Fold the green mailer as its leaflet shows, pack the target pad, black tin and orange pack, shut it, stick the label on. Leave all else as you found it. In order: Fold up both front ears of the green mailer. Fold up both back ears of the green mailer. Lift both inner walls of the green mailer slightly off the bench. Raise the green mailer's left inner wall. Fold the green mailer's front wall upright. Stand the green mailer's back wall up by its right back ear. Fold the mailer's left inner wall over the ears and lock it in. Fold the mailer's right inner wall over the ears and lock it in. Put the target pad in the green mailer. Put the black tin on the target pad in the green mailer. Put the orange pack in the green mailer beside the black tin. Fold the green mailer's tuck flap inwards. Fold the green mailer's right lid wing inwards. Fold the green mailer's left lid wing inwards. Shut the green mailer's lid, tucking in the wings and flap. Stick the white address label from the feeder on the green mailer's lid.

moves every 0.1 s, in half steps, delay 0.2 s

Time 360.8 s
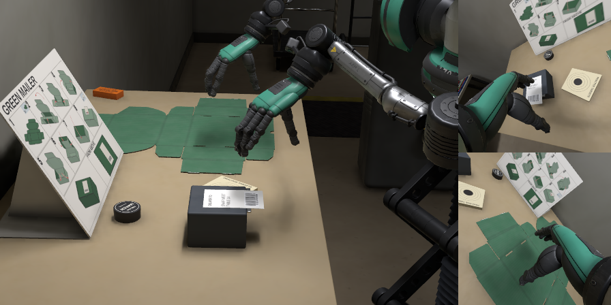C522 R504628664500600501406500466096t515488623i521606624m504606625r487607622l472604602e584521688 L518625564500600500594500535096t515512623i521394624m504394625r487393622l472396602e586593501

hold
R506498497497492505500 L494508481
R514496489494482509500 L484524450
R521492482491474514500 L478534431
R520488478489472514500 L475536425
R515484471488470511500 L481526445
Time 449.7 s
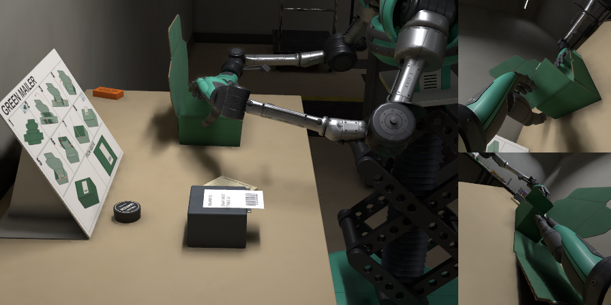C522 R500667731485583446479444420029t555604574i527643597m504653602r482645597l460623585e591633778 L487638655459573555502561420060t515491625i521417625m504416625r488415622l472413609e583627589

L490532534471502520500i501498500
Ri507491509 L492536524468500514500
Ri506488512r499496504 L495534515469498508500
Ri506487513 L495520507478498504500
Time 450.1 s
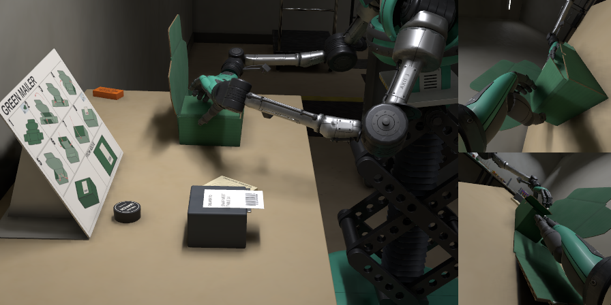C522 R500667731485583446479444420030t555604574i527645595m504653602r482645597l460623585e591633778 L485643664449575543493546411060t515491625i521415625m504416625r488415622l472413609e581627590

Ri507486513
Ri508491508 L500502500
R509528496
Ri508492507r500498503 L498504500t500498500m500503500r500503500l500502500
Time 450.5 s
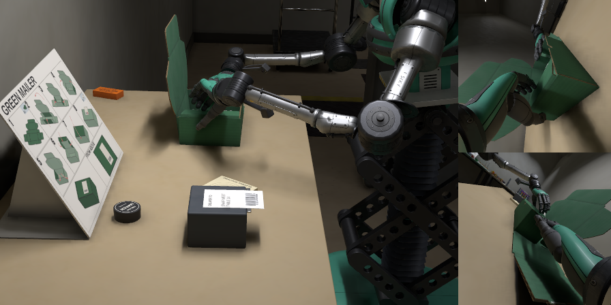C522 R499666731485582445479443420029t555604574i526643598m504653602r481644598l460623585e591633778 L484647665446578533493534406061t515491625i521414625m504416625r488415622l472413609e580626590

Ri508492507 L498514500496500501500t500495500m500505500r500505500l500505500
Ri508492506r501497503 L498526502492500500500i500501500r500505500
Ri508492506r501498503 L498532502492500500500t500496500m500505500r500505500l500504500
Ri508492506 L498530502492500500500t500496500m500505500r500505500l500504500
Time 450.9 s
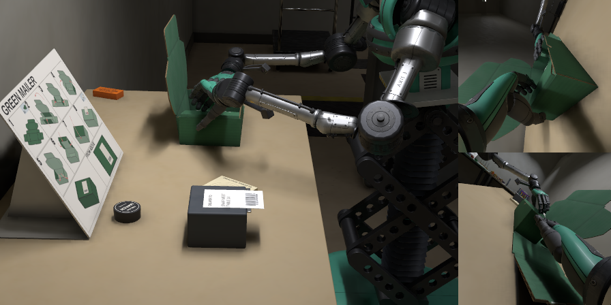C522 R499666731485582445479443421029t555604574i526643598m504653602r481646597l460623585e591633778 L484649665446578531493533406056t515488625i521414625m504419625r488418622l473417609e580626590

Ri508492505r501497503 L499526496494500501500t500496500m500501500r500505500l500504500
Ri509493504r501497503 L498518492t500496500m500499500r500505500l500504500
Ri508492505r500497503 L498514490t500496500r500505500l500504500
Ri506496503r499495505 L498512492t500496500r500505500l500504500
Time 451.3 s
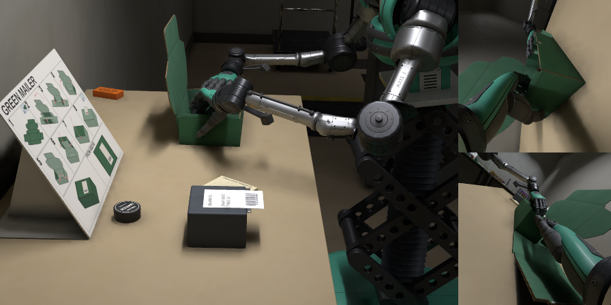C522 R500667731485583446479444420029t555604574i528643597m504653602r483646596l460623585e591633778 L484654664446579528492528404050t515483625i521415625m504422625r488425622l472422609e580627591

Ri504494506 L498510492504500499500t500496500r500502500l500504500
Ri504494507r499495506 L496506493506500499500t500496500r500499500l500504500
Ri503493508r499495506 L496504493506500499500t500496500l500505500
Ri502493509 L496504493506500499500t500496500l500505500
